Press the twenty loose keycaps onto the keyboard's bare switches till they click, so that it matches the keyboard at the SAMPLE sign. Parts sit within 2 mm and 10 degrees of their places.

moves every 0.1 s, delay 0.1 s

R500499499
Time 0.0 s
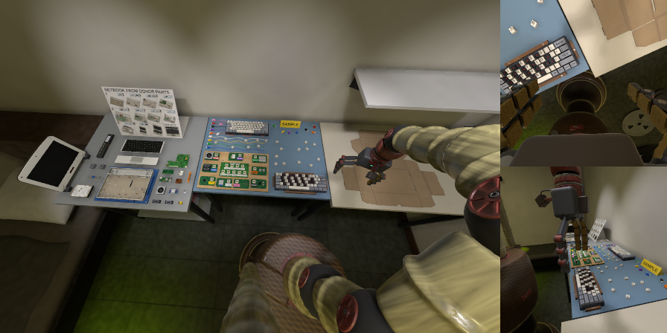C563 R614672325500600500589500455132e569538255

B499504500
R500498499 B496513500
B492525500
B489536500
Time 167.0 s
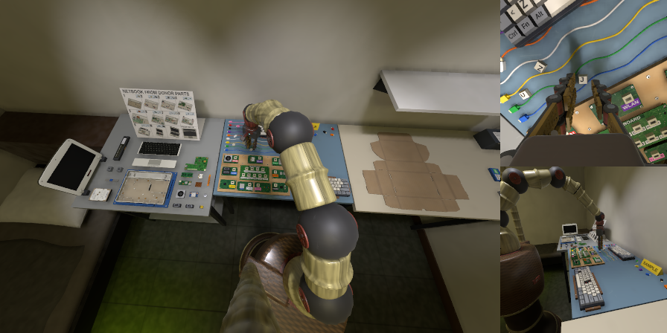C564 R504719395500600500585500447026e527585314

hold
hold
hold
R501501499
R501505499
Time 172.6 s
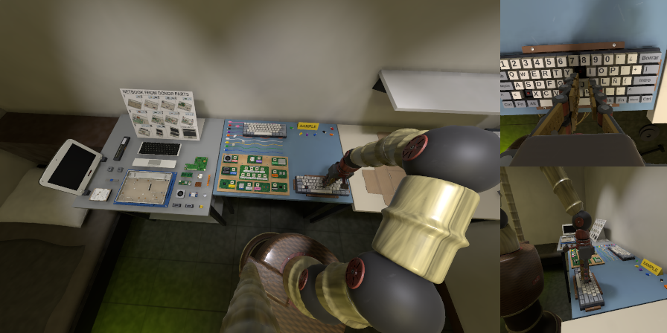C563 R607717334500600500600500494014e581560282

R500503499
R500501499500500500510
R500499498500500500505
hold
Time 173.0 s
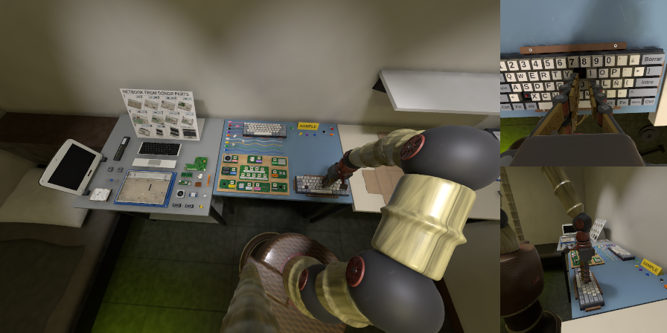C563 R607718334500600500600500494014e581560283

hold
hold
hold
R500499499501500500488
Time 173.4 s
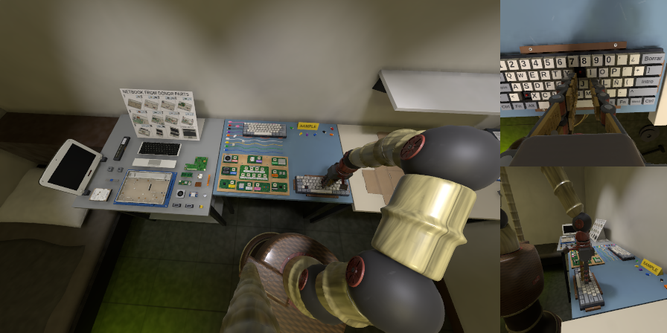C563 R607718334500600500600500494020e581560283

R500497499
R500495499500500500500
hold
hold
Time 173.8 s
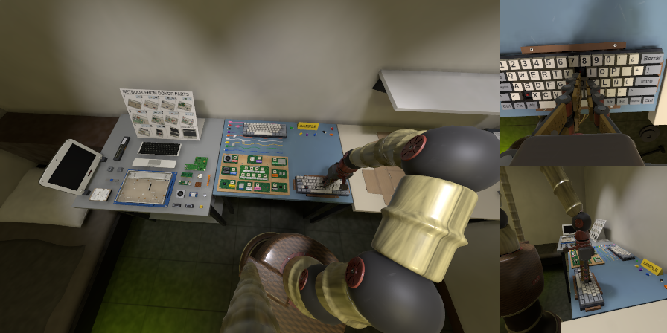C563 R607717334500600500600500494008e581560283

hold
R501498499500500500492
hold
hold
hold
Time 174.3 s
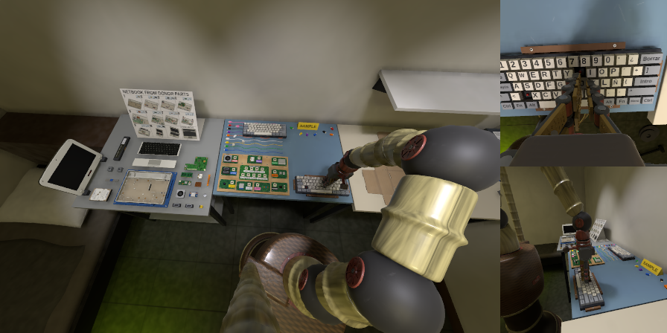C563 R607717334500600500600500494005e581560283

hold
hold
R500501499
R500505498
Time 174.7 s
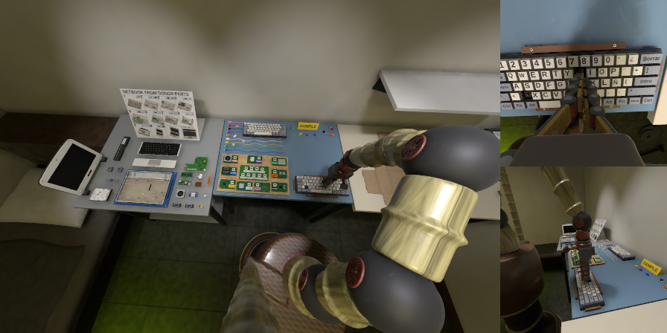C563 R607717334500600500600500494000e581560283

R500508498
R500509499
R500508499
R500509499
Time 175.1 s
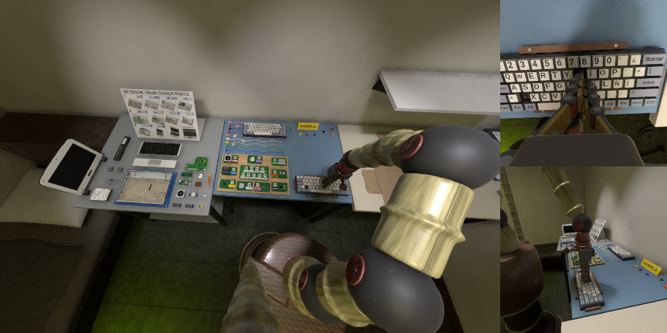C563 R607719335500600500600500494000e582561285

hold
hold
R500501499
R500493499501500500520
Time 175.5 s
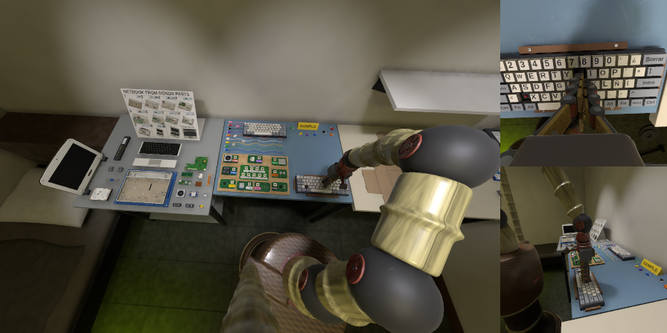C563 R607719335500600499600500494000e582561285

R498488500
R495484501501499500500
R489483504500498500500
R483483510500497500500
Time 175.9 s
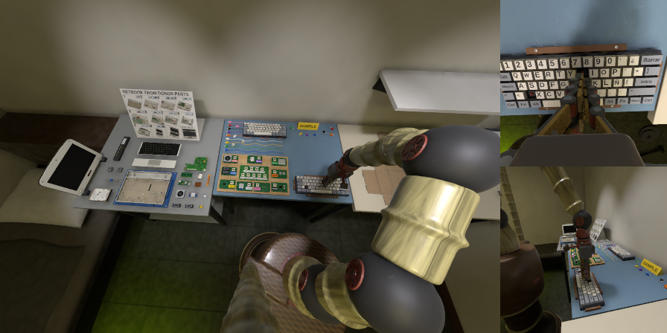C563 R604714335500600500600500495000e578558282

R474487518500496500500
R465492523500496500500
R457496528500496500500
R453497531500496501500
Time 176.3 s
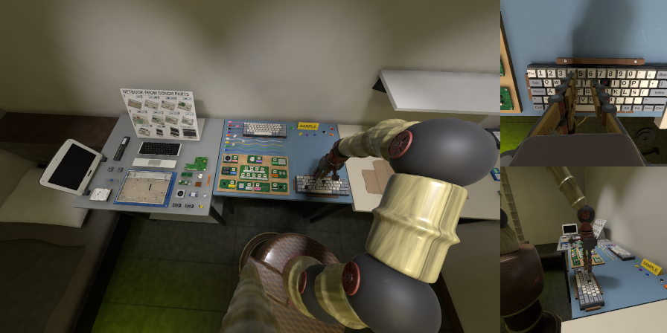C563 R590710345501600500600499501026e570557285

R450498532501496501500
R449499533501496501500
R448499533501496501500
R448498534500495501500
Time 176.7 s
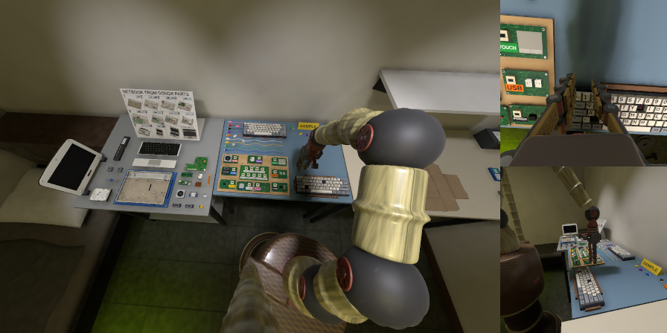C563 R569710359501600500600499507026e560560292

R449498534500495501500
R449499534501495501500
R449499533501495501500
R449498533501495501500
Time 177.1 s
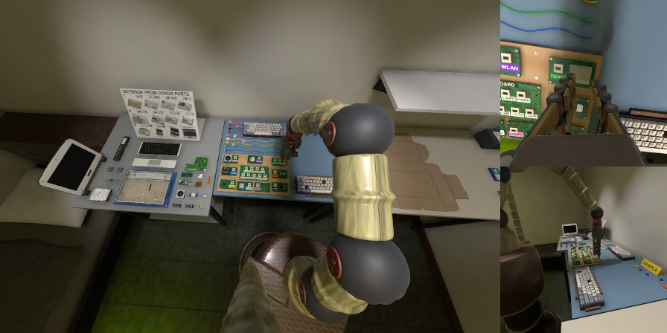C563 R547710374501600499599499515026e549565300

R448498534501495501500
R448498534501495501500
R449498534501496501500
R450498533501496501500
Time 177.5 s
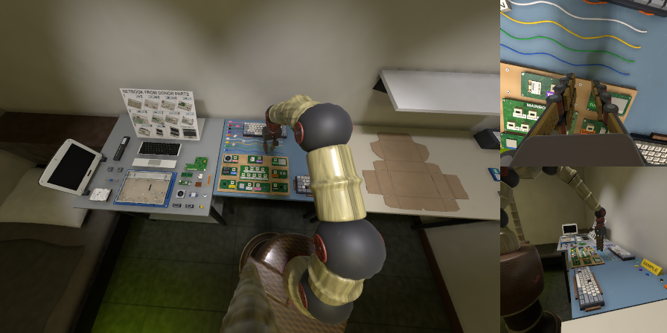C564 R524710389501600500598499522026e538574308

R450498532500495501500
R451498531501495501500
R456500529501496501500
R462501525501496501500
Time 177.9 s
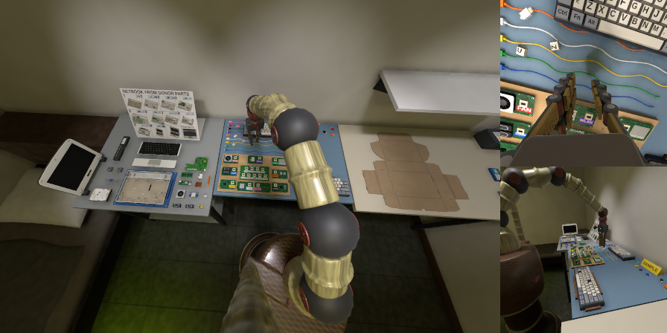C564 R504710403501600499596499528026e528585316

R469504520501496501500
R476508515501496501500
R485514509501497501500
R491516505501497501500
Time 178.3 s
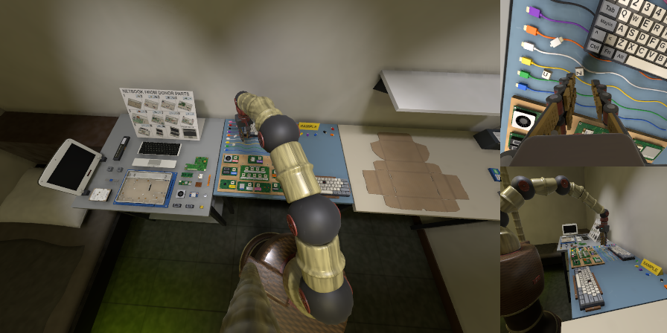C564 R493714410500600499594500533026e522596321

R496513502
R499508500
R501503499
hold
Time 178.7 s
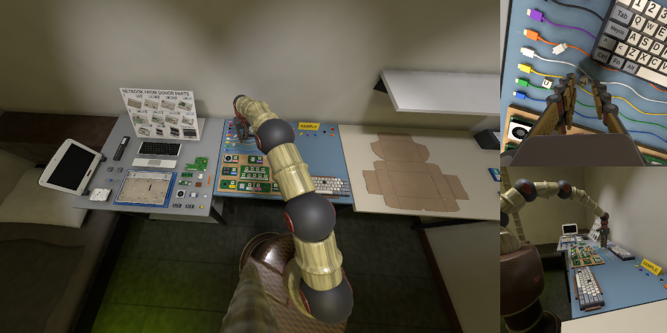C564 R492720411500600500594500535026e521599322

R501498498
hold
R501498498500499500500
hold
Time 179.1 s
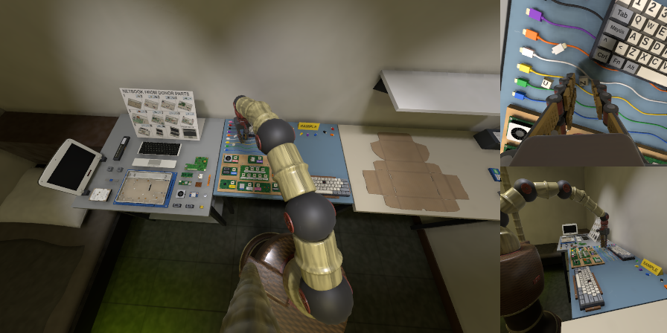C564 R492720411500600500594500535026e521599322

R500499499
R500503499
R501506498
R501507498
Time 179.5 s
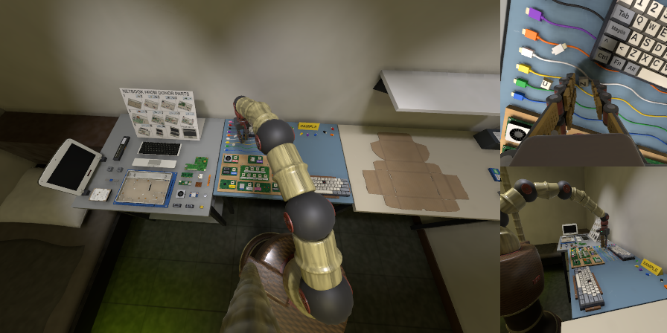C564 R492721411500600500593500536026e521601323

R501506498500500500485
R500503498
R500500499
hold
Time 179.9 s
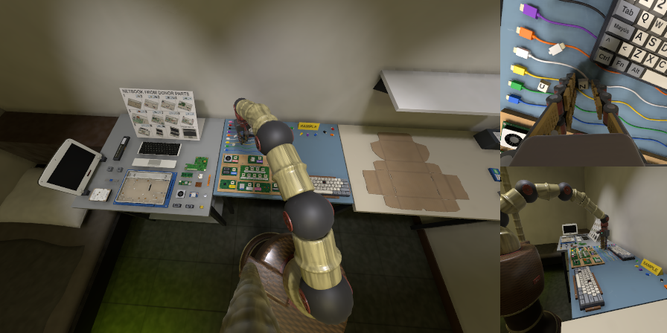C564 R492724411500600500593500536024e521602323

R501498498
hold
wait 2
R500498499501500500496
R500498499501500500505
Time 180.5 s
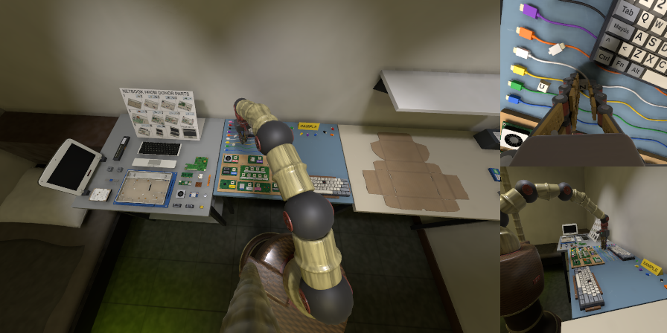C564 R492724411500600500593500536014e521602323

hold
hold
R501491498
R501485498
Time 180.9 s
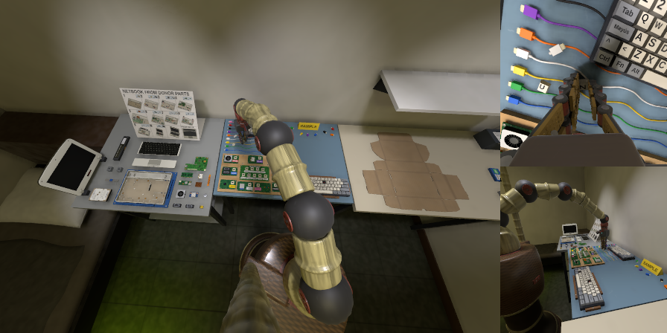C564 R492724411500600500593500536014e521601323

R501481498500503500500
R501482497499506500500
R504478496499511500500
R508476492500515500500
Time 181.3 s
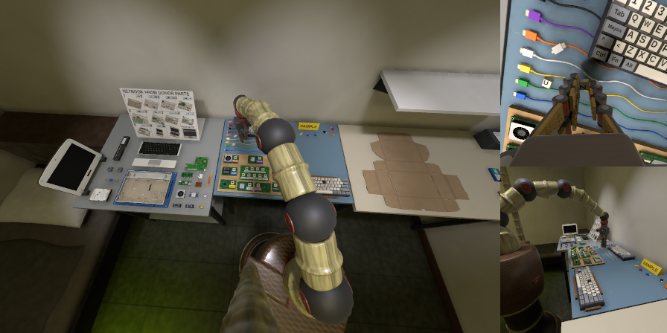C564 R492717410500600500595500530014e522596321

R514478486500517500500
R521484479500519500500
R529491473500520500500
R536494468499521500500
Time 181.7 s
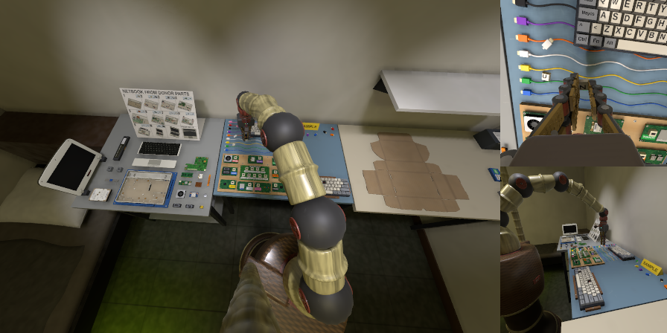C564 R501709402500600501600500500014e527584315

R541496463499522500500
R544498460499523500500
R545498458499523499500
R545498458499524499500
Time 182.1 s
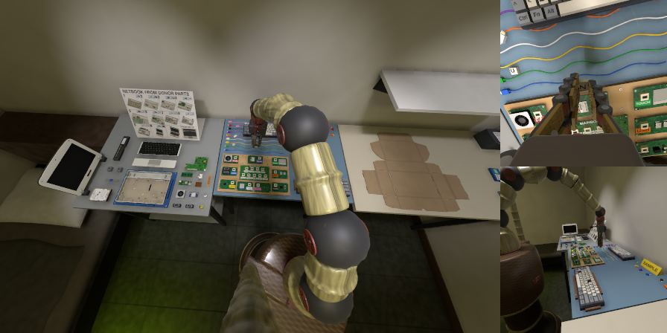C564 R516709389499600500595501470014e536572306

R545498459499524499500
R545499459499524500500
R545498458500524500500
R545498458500524499500
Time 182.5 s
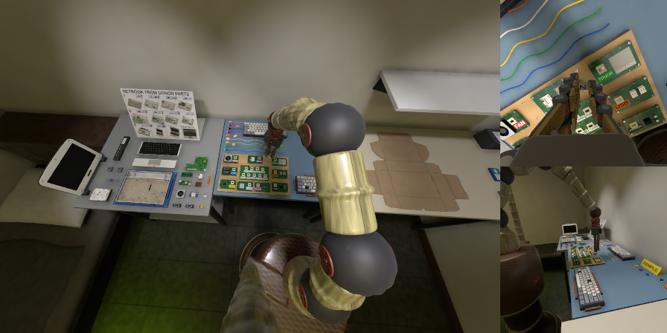C563 R536709371499600500579501438014e546562297

R545498459499524499500
R545499459499524499500
R546499459499523499500
R545498459499522499500
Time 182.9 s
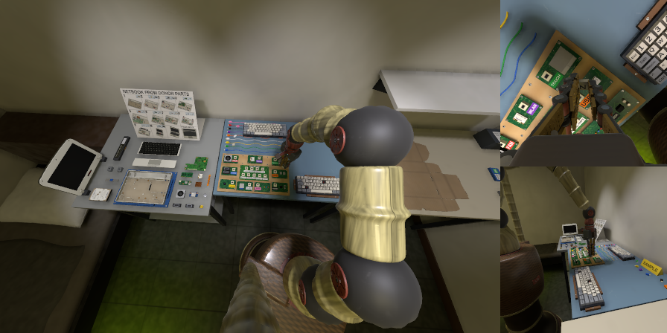C563 R555709354499600501552501414014e555556287

R543498461499522500500
R540499463499521499500
R535502468499520499500
R529504474500519499500
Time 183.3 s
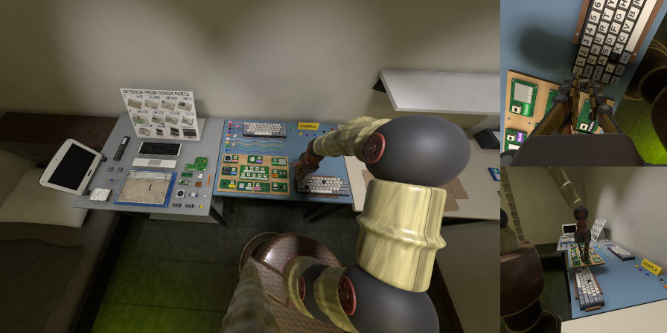C563 R572709338499600500522500402014e563553280

R522508481500517499500
R515510487500514499500
R508510493499510500500
R504507496500506500500
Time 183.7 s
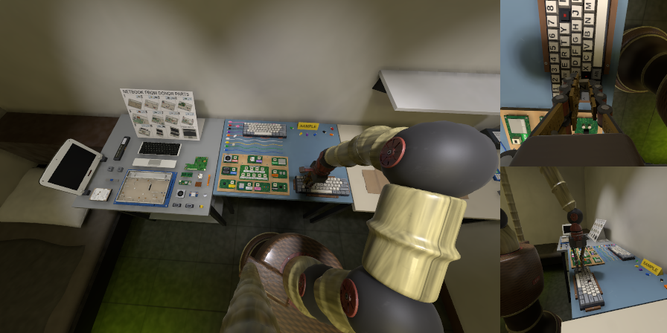C563 R580714331500600500498500400014e567554280

R502503499
hold
R500498499500500500500
hold
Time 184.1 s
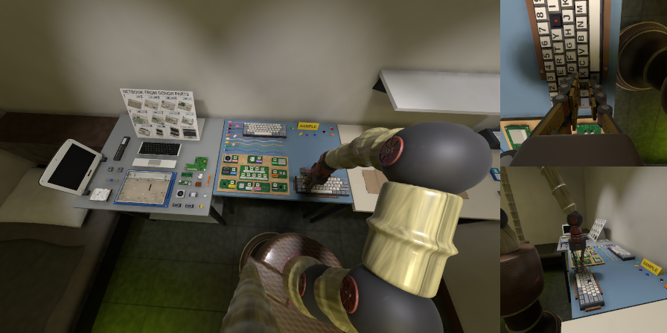C563 R581715331500600500494500400014e567555280

hold
R501500499
R501502498
R500504498
R500504499
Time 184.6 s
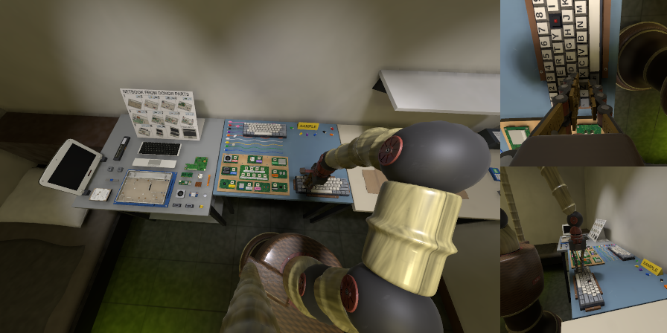C563 R581716330500600500494500400014e567556281

R500503499
R500501499500500500510
R500500499500500500505
hold
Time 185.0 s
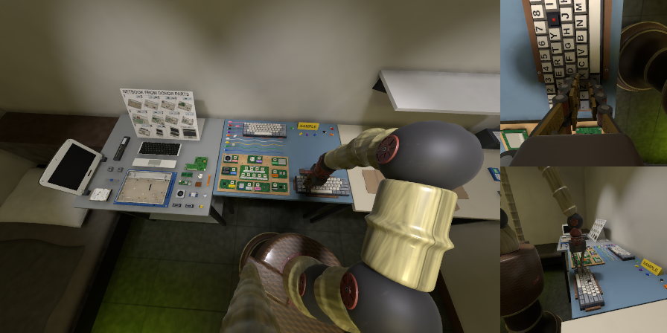C563 R581718331500600500494500400014e568557282

hold
hold
hold
R501498498500500500490
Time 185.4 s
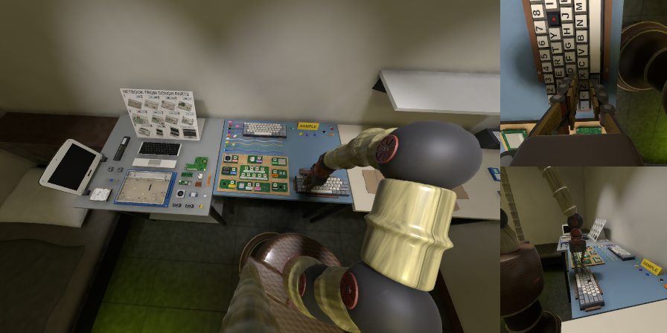C563 R581718331500600500494500400019e568557282

R500496498
R499495499
hold
hold
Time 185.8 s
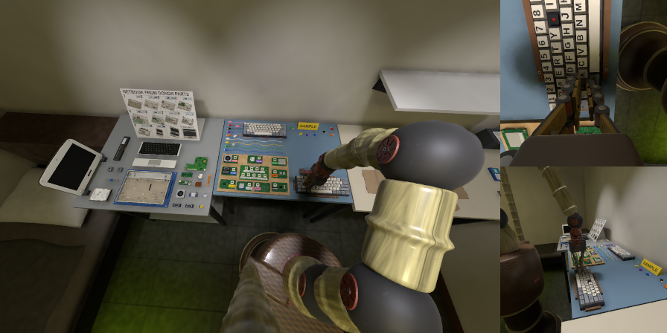C563 R581717331500600500494500400009e567556282

R501498499500500500492
hold
hold
hold
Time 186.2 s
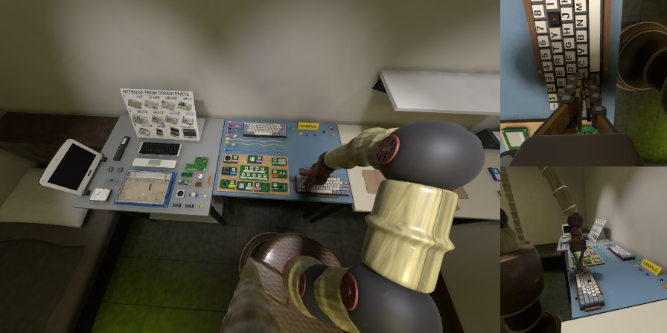C563 R581717331500600500495500400000e567556282

R500499499
R500503499
R500507499
R500509498
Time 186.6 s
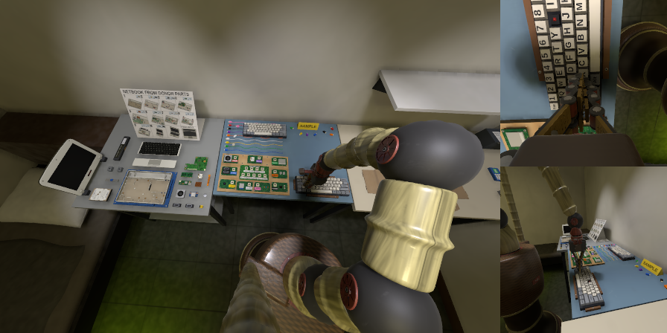C563 R581718331500600499494499400000e568557283

R500508498
R500509498
hold
hold
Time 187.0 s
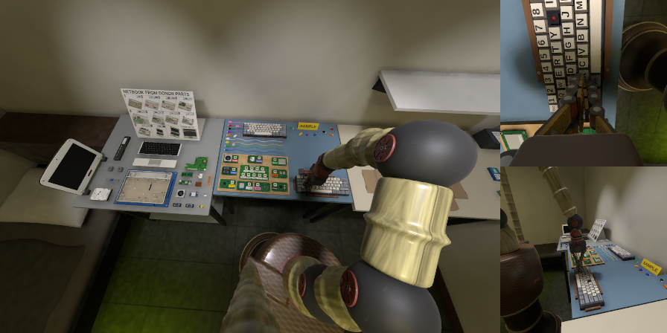C563 R581719332500600500494500400000e568558285

R500501498
R500493498500500500520
R498488499
R495484500
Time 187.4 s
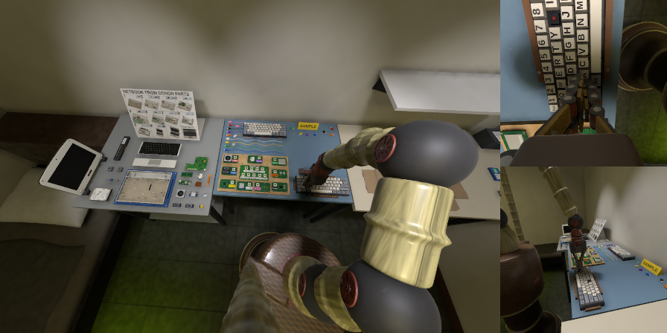C563 R581718331500600499494500400000e567556281

R489483505
R483484512500501500500
R473488519
R464493525500501500500
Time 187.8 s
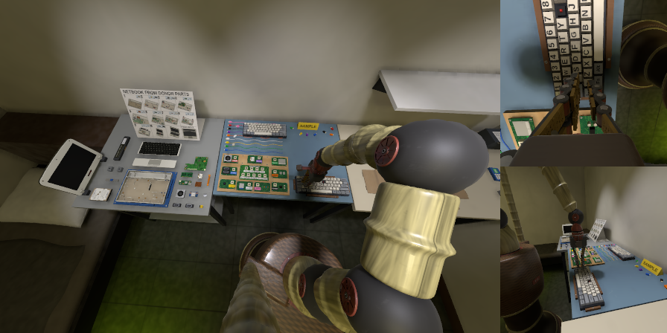C563 R575711335500600500493500400021e562553281

R457496530500501501500
R452498533501501501500
R450499534501501501500
R449498535
